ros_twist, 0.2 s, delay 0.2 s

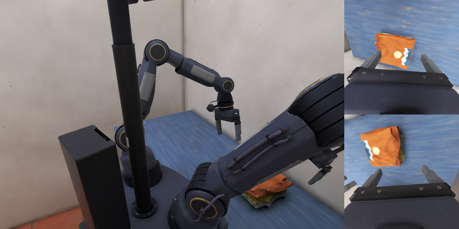R 408 -309 264, 9 30 -95, -31 -90 -31, 110. L 424 -21 264, -6 -23 -97, 24 94 -24, 110. Base. Camera -271 -446 731, 59 69 -42, 74 -67 -4

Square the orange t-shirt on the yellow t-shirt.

right_twist: {linear: {x: -0.059, y: 0.011, z: 0.010}, angular: {x: 0.00, y: 0.00, z: 0.00}}
right_gripper: {position: 0.110}
left_twist: {linear: {x: -0.049, y: 0.037, z: 0.010}, angular: {x: 0.00, y: 0.00, z: 0.00}}
left_gripper: {position: 0.110}
cmd_vel: {linear: {x: 0.000, y: 0.000}, angular: {z: 0.00}}
